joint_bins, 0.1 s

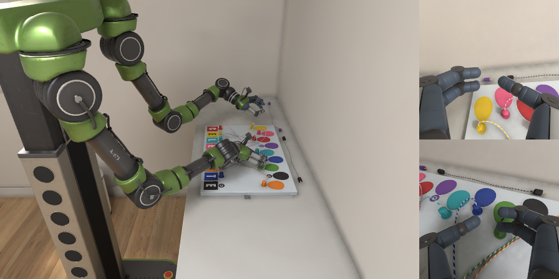R joints -41 15 79 38 -38 65, 599 227 915, 82 30 -49, 38 -92 7, 24, tips 0 -21 130, 12 21 131, -12 18 127. L joints 45 19 86 64 -90 19, 642 525 1010, 94 9 -34, 0 -97 -25, 25, tips 0 22 130, 12 -20 130, -12 -21 130. Torso joints 649. Base. Camera 425 -863 1629, -4 87 -50, 100 3 -3

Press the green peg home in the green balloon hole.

128 127 130 127 128 129 52 128 128 128 128 128 128 128 129 129 128 128 128 128 128 128 52 128 128 128 128 128 128 128 128 128 128 128 128 128
